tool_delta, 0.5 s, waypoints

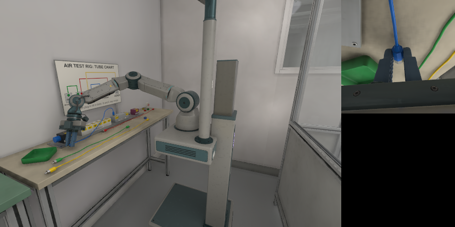R -514 347 718, -4 90 -43, 100 1 -7, 15. Base. Camera 376, 0 25 97, 100 1 0

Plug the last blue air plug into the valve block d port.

R495503410511532469485 B500500500
